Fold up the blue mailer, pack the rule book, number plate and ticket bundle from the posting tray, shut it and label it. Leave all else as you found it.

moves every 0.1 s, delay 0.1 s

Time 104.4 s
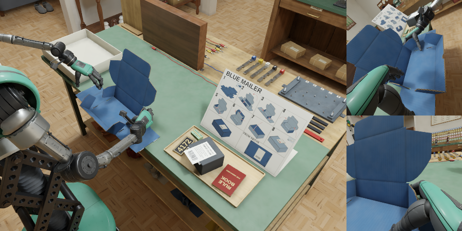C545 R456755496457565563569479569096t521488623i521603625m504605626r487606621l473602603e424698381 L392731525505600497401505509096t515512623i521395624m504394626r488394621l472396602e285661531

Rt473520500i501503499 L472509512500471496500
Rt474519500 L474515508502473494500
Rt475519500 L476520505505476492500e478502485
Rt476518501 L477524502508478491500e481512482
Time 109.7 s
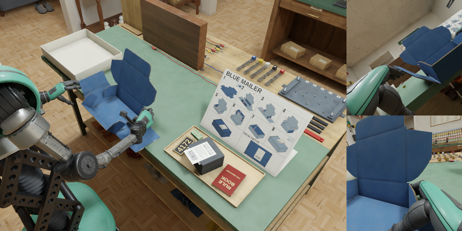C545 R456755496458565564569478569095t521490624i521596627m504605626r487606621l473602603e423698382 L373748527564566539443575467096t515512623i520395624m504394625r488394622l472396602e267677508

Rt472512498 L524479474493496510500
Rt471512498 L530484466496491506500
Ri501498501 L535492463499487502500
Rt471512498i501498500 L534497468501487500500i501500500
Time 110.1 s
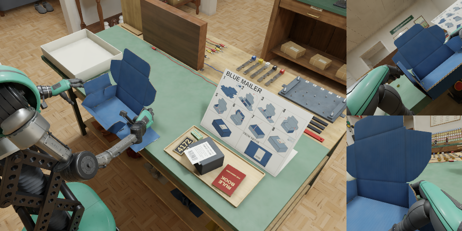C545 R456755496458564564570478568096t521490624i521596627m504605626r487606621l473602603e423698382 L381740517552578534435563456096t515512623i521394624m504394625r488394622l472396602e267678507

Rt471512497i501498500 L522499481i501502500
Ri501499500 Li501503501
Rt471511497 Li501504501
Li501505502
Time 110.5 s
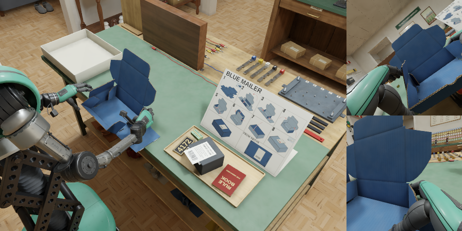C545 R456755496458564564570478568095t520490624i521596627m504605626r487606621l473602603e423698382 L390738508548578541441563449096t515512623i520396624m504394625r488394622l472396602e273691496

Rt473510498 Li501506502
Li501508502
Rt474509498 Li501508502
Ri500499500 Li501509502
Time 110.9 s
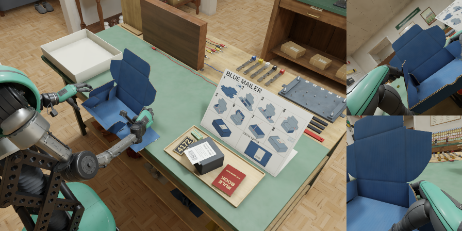C545 R456755496458565563570478569096t521490624i521597626m504605626r487606621l473602603e424698382 L390738508548577541441563450096t515512623i520399625m504394625r488394622l472396602e273690496

L501502501i501509502
Rt474509498 Li501508502
Ri501496500m500487500
Ri501487502m500483501
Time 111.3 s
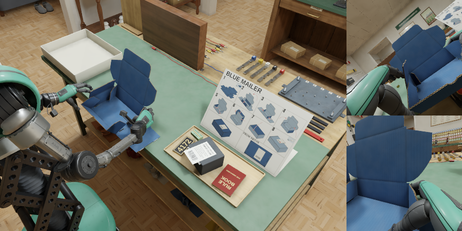C545 R456755496458565563569478569096t521490624i521597626m504605626r487606621l473602603e424698382 L390739508548577541441563450096t515512623i520405627m504394625r488394622l472396602e273690496

Rm500483500 Li501503500
Rm500485499 Li501502500
Rm500488499 Li501501500
Ri501494500
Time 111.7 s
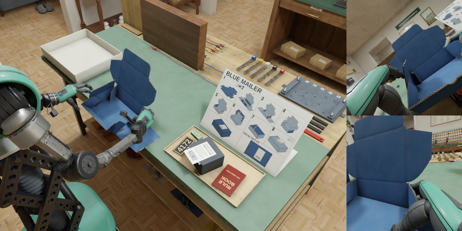C545 R457755496458565564569478568084t521488623i521590628m504585626r487606621l473602603e423698382 L390739508548577541441563450096t515512623i521405627m504394625r488394622l472396602e273690496

hold
hold
hold
hold
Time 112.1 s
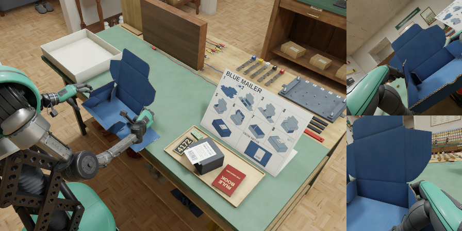C545 R457755496458565563569478569078t521489623i521587627m504577625r487606621l473602603e423698382 L390739508548578541441563450096t515512623i521405627m504394625r488394622l472396602e273690496

Li501501500
hold
hold
hold
hold
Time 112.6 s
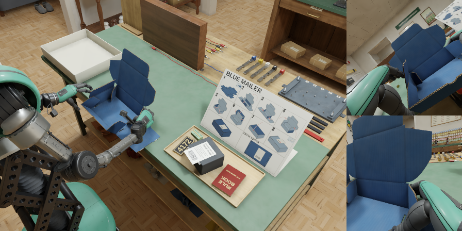C545 R457755496458565563569478569078t521489623i521587627m504577625r487606621l473602603e424698382 L390739508548578541441563450096t515512623i521404626m504394625r488394622l472396602e273690496

Li501502501
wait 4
Li502501500
Li502500500
hold
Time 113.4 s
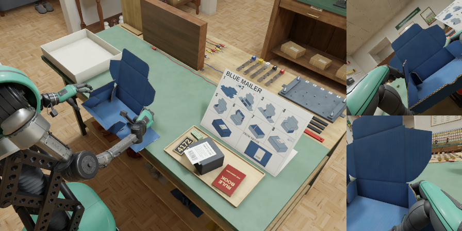C545 R457755496458565563569478569078t521489623i521587627m504577625r487606621l473602603e423698382 L390739508548577541441563450096t515512623i521405627m504394625r488394622l472396602e273690496

Li501499500
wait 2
Li501499499
hold
Li500498499
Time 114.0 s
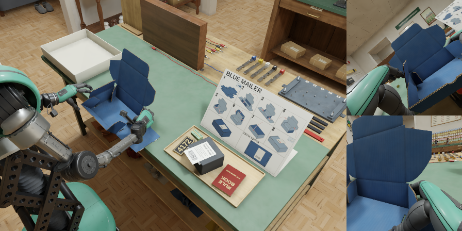C545 R457755496458565563569478569078t521489623i521587627m504577625r487606621l473602603e423698382 L390739508548578541441563450096t515512623i521404626m504394625r488394622l472396602e273690496

hold
Li500499500
Li501501500
Li501501501
Li501502501
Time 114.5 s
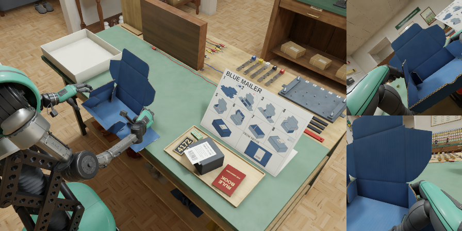C545 R457755496458565563569478569078t521489623i521587627m504577625r487606621l473602603e423698382 L390739508548578541441563450096t515512623i520403626m504394625r488394622l472396602e273690496

Li501502501
Li501503500
Li502502500
hold
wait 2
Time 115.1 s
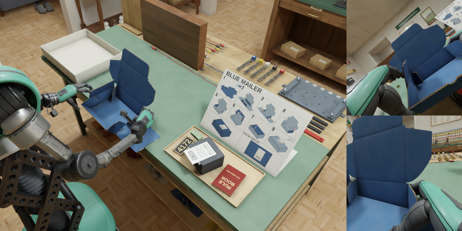C545 R457755496458565563569478569078t521489623i521587627m504577625r487606621l473602603e423698382 L390739508548577541441563450096t515512623i521404626m504394625r488394622l472396602e273690496

Li501502501
hold
Li501503501
hold
Li501502500
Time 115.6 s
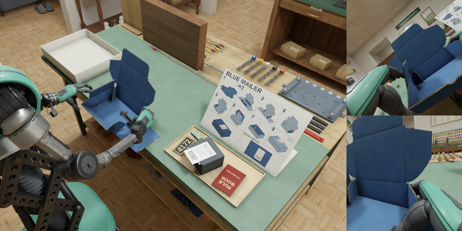C545 R457755496458565563569478569078t521489623i521587627m504577625r487606621l473602603e423698382 L390739508548577541441563450096t515512623i521404627m504394625r488394622l472396602e273690496

L501501503
L501501508500499501500
L501501514500498501500i500503501
L501500516500498500500
L502500516
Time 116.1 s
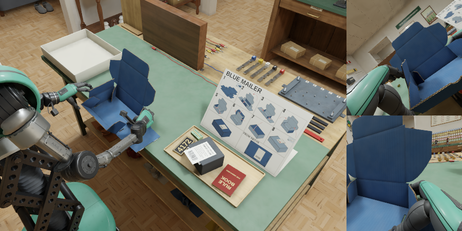C545 R457755496458565563569478569078t521489623i521587627m504577625r487606621l473602603e423698382 L390739511547578542441563449096t515512623i521406627m504394625r488394622l472396602e273690497

L507500513i500498499
L511501511499500501500i500496499
L513501510
L513500510t501500500i500498500
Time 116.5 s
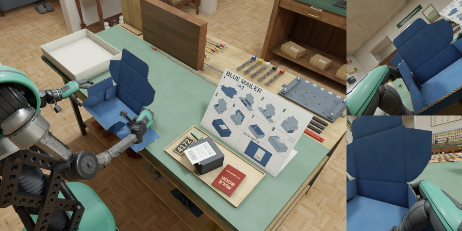C545 R457755496458565563569478569078t521489623i522587627m504577625r487606621l473602603e423698382 L391739516547578542442563448096t514512623i521406627m504394625r488394622l472396602e274690498

L513500510500500501500i500499500
L511501509i501498499
L508501505t503498501i501497499
Lt504498501
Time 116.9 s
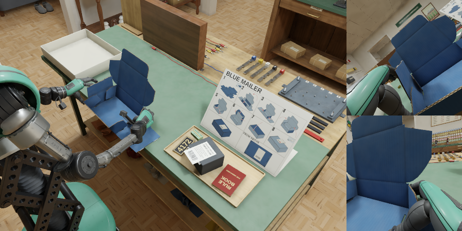C545 R456755496458565563569478569078t521489623i522587627m504577625r487606621l473602603e423698382 L395739520546579541441562448096t513514622i520404626m504394625r488394622l472396602e277692499

Lt504497501
Lt505497501i501499500
Lt505497501i501500500
Lt506498501
Li501501500
hold
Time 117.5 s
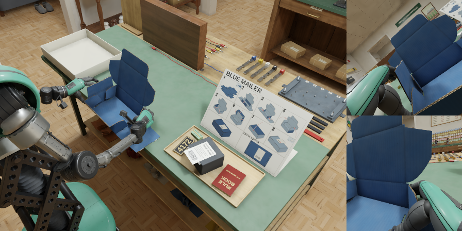C545 R456755496458565563569478569078t521489623i522587627m504577625r487606621l473602603e423698382 L396739520546579541441562448096t513512623i521402626m504394625r488394622l472396602e278692500

Lt506497500i500501500
L503502500499499500500i500502501
Lt506497501
Lt505498501i500502501
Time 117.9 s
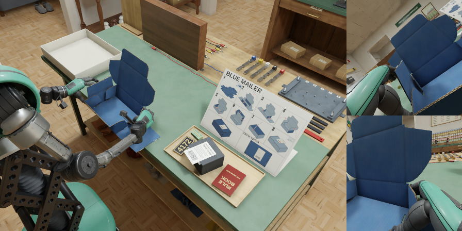C545 R456755496458565563569478569078t521489623i522587627m504577625r487606621l473602603e423698382 L396739520546579541441561448096t515511622i521403626m504394625r488394622l472396602e278692500

L503501499
Lt507498500
Lt508499500
Lt509499500i501500500
R499508500502499495500 L503501498t507499500
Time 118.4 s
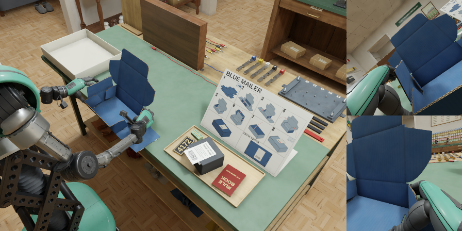C545 R456755496458565563569478569078t521489623i522587627m504577625r487606621l473602603e423698382 L396739521546579541441561447096t515510623i521404627m504394625r488394622l472396602e278692500

R498505500506499491500 L501501494500496500500t505499500i501499499
R497502499510500486500 L500501491500492499500t504499500i500498499
R497500498512500484500 L503501491500490499500t503499500e510513485
R498501498512500484500 L506501494500490500500t503499501
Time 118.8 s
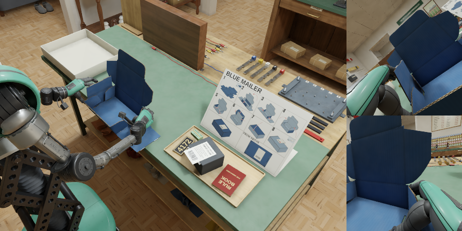C545 R456754496461564566567470568078t521488623i521586627m504577625r487606621l473602603e419700382 L395739520544579544443562445095t514509623i521404626m504394625r488394622l472396602e278693497

R499504500509500488500 L509501499t505499501
L509502502t508498501i501500500
L509502503499500499500t510498501
L508502503t511499501i501501501
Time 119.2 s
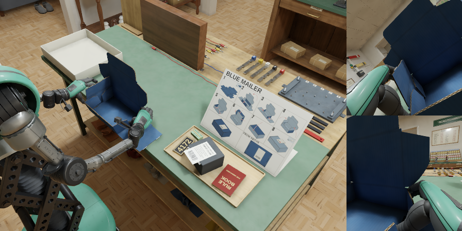C545 R456752495467562572563458565074t521492624i520584627m504577625r487606621l473602603e413703382 L396739519540579547448562441095t508509622i520403626m504394625r488394622l472396602e282696495

Li501501501
L506502500
Li501502500
Li501501500
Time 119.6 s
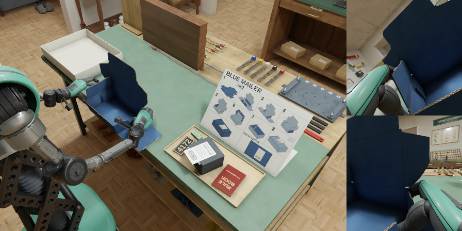C545 R456752495467562572564458565074t521492624i520585627m504577625r487606621l473602603e413703382 L397739520540579546447561441095t508509622i520403627m504394625r488394622l472396602e282696495

Lt512498501i501500500
Li501500500
Lt512499501
Li501500500
Li501501500
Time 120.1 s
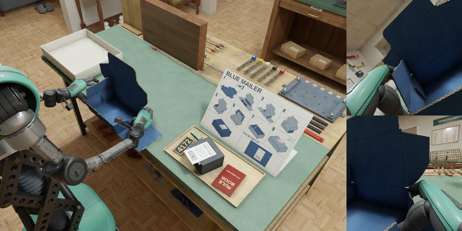C545 R456752495467562572564458565074t521492624i520585627m504577625r487606621l473602603e413703382 L397739520540579546447561441095t508508622i521403626m504394625r488394622l472396602e282696495

Lt513499501
hold
Li501502501
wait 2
Li501500500
hold
Lt514499501i502499499
L499502494
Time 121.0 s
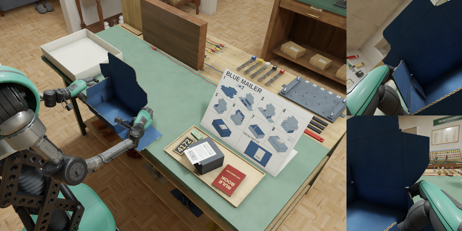C545 R456752495467562572564458565074t521492624i520585627m504577625r487606621l473602603e413703382 L397739520540579546447561441095t508509622i521403626m504394625r488394622l472396602e282696495

R499508503502501495500 L491502487
R499509503501501496500 L485502481501498498500t513499501
R500509502501501496500 L484503479501497498500i501501501
L491502481501493499500i500502501
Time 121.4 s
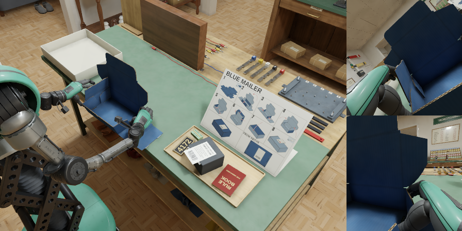C545 R456752495467562571564460565074t520492624i521585627m504577625r487606621l473602603e414703382 L392739515541578548449562441095t517508623i522401625m504394625r488394622l472396602e279695493

R500509501i500498500 L501502485500488500500t504500500i500503501
Ri500496500 L510501493499489500500t502500500i500504501
L514501500
R499510501501500497500 L516501507499499500500i500503501e513505502
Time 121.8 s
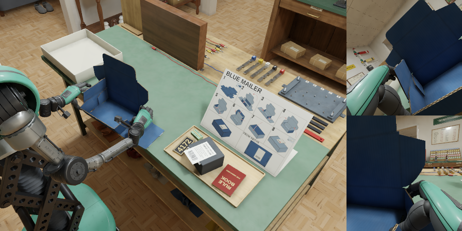C545 R456752495467562571564459565072t518494624i521585627m504577625r487606621l473602603e414703382 L391739511535578552456563435095t512509622i521403626m504394625r488394622l472396602e281699486

Rm500499500 L517501510499501500500t510499501i500501500
L516501511499502500500
L516501510499503500500i501498499
R495509502502500496500 L514501508
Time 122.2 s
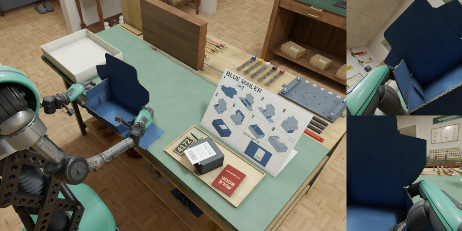C545 R457752495467562571564460565072t518495624i520586627m504577625r487606621l473602603e414703382 L396740515535579551454562436095t509510622i520406627m504394625r488394622l472396602e284700488

Rm501498500
Rm502496500 Li502498500
Rm502495500
Rm502493499
Rm502492499 Lt514498501i502499500
hold
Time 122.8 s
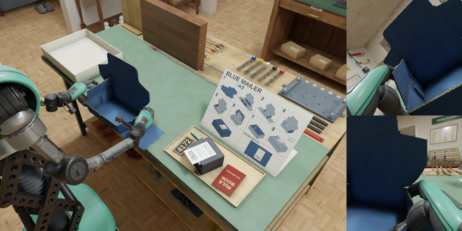C545 R458752495468562571565460564072t518494624i520586627m505578626r487606621l473602603e414703382 L397740516536579550452561437096t507510622i520404626m504394625r488394622l472396602e285700489

hold
Li502499500
hold
L506501500
Li502500500
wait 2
Lt515498501
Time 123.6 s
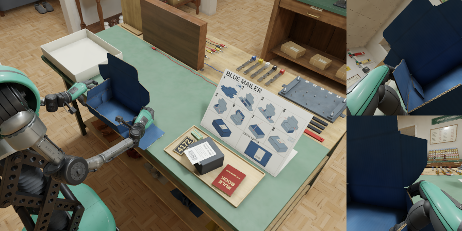C545 R458752495468562572565460564072t518494624i520586627m505578626r487606621l473602603e414703382 L397740516535579550452561437096t507510622i521404626m504394625r488394622l472396602e285700489

Lt515498502
hold
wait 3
Lt515497501
Lt515497501
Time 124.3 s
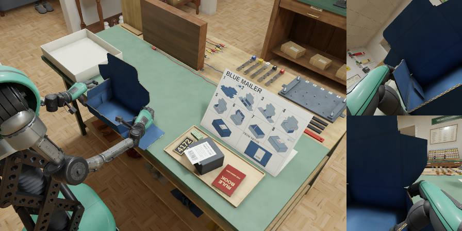C545 R458752495468562571565460564072t518494624i520586627m505578626r487606621l473602603e414703382 L398740516536579550452561437096t507511622i521405626m504394625r488394622l472396602e285700489

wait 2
Lt514498501
Lt511498501
Lt512498501
Lt513498501
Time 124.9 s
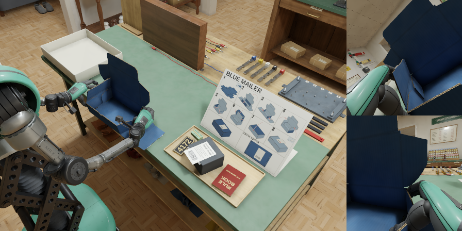C545 R458752495468562571565460564072t518494624i520586627m505578626r487606621l473602603e414703382 L398740516535579550452561437096t507510622i521404626m504394625r488394622l472396602e285700489

hold
hold
Lt514498501
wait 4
Lt515498501
hold
hold
Li501501501
hold
Lt515498502i501499500
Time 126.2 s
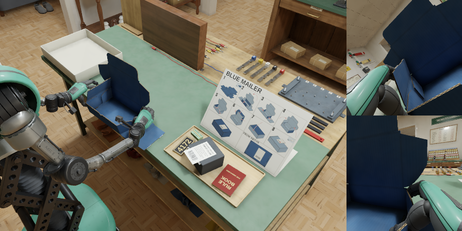C545 R458752495468562571565460564072t518494624i520586627m505578626r487606621l473602603e414703382 L398740516535579550452561437096t507510621i521404627m504394625r488394622l472396602e285700489

Li501498499
Lt516498502i502497499
Li502496499
hold
Li501497499
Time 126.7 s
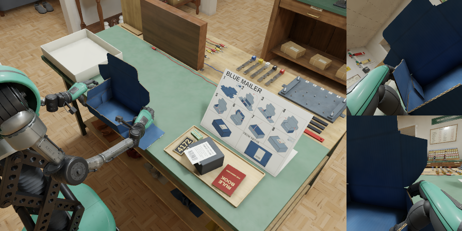C545 R458752495468562571565460564072t518494624i520586627m505578626r487606621l473602603e414703382 L398740516535579550452561437096t508512621i521402626m504394625r488394622l472396602e285700489

hold
Lt516497501
Li501500500
Li501501500
Lt514498501i501502501
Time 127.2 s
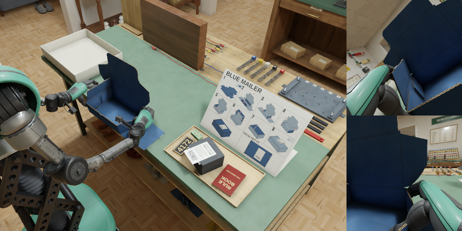C545 R458752495468562571565460564072t518494624i520586627m505578626r487606621l473602603e414703382 L398740516535579550452561437096t508511622i521401626m504394625r488394622l472396602e285700489

Lt514497501i501503501
R493510503501497496500 L503500497
R493510503500495497500 L496501491500500498500i501502500
R493511504500494498500 L489501486500501498500
R493511504499493499500 L485501483500501498500i501503501
R494511502499493499500m498498499 L484501483500501498500t510498501i501505501
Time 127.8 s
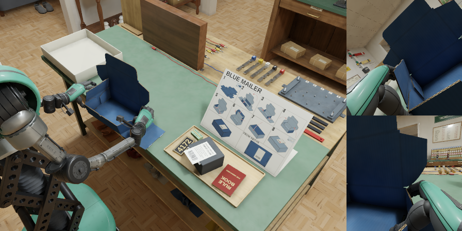C545 R457752496464562569563461567072t518494624i521585627m505578626r487606621l473602603e416702383 L395740514536579550452562438096t513510622i521401626m504394625r488394622l472396602e282699489

R496512502499494499500m496497498 L483501484500502499500i501505502
R497512501499495498500m495496497 L488500484500500499500t503498501i501503501
Rm497495497 L499501486500494500500t500499500
R497511499501498497500m500496498 L508501490500491500500t495503500i501500499
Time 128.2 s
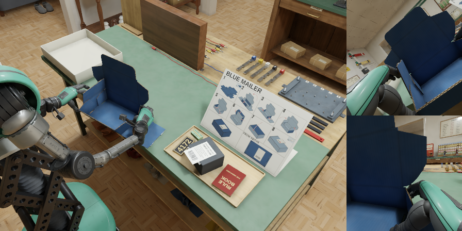C545 R456752497457563565558465573071t517495624i521585627m502577624r487606621l473602603e419700386 L388740507539578550452563439094t522508623i521404627m504394625r488394622l472396602e276696487

R498511499m503497501 Lt495503500i501499499
Lt498502500i501498499
R498510499501500497500 L503500499t499501500i501501501
Rm502501501
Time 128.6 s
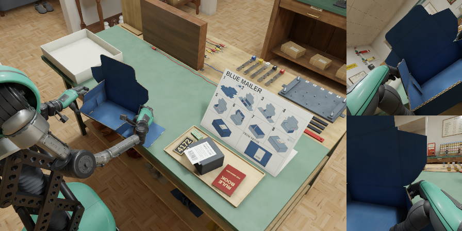C545 R456753497456563564557465574070t518495625i522585627m503576625r487606621l473602603e420700386 L389740505534578553457563435096t515512623i520404626m504394625r488394622l472396602e280700482

Rm503501501 Lt501500500i502501501
Rm504500501 Lt502498500i502499499
Li503498499
Rm502496499 Lt502498500i503497499
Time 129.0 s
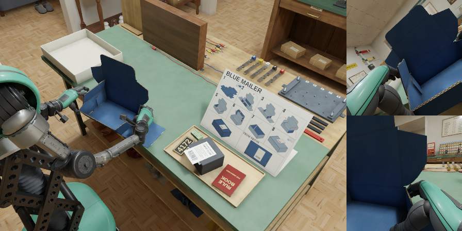C545 R456753497456563564558466574071t517496625i522585627m505579626r487606621l473602603e420700386 L389740505534578553458563435096t514512623i520404627m504394625r488394622l472396602e280700482

Rm499493498 Lt500500501i503499500
L502500500t500501501i503500501
hold
R498510499m497497499 Li503499499
